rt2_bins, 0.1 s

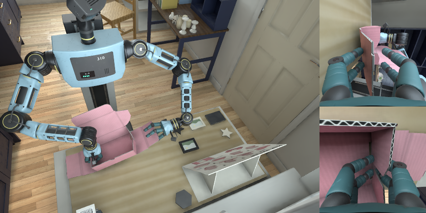R 407 -112 29, 1 -5 -100, -1 -100 5, 0, tips 18 -3 129, 19 9 131, -19 8 131, -19 -4 129. L 422 185 136, -1 -97 -24, -1 -24 97, 37, tips 19 26 131, 19 -27 131, -19 -27 131, -19 27 131. Base. Camera 934 -27 1051, -57 29 -77, 36 93 8

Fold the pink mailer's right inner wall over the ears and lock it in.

0 128 128 128 128 128 128 255 128 128 128 128 128 128 128 128 128 128 128 128 127 117 132 117 130 128 169 128 128 128 128 128 128 128 128 128 128 128 128 128 128 128
